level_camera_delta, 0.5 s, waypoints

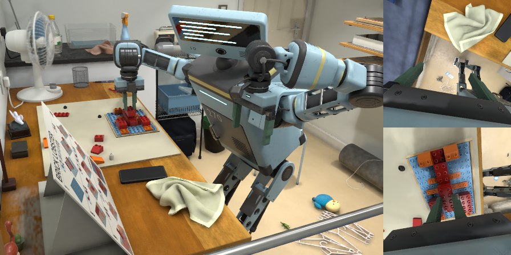R -229 561 1384, 0 100 0, 92 0 39, 25. L 179 418 886, 0 100 0, -55 0 83, 110. Base. Camera 645, 2 42 91, 100 -5 0

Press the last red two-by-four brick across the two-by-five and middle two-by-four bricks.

R500511501500500500475 L500500500 B500500500
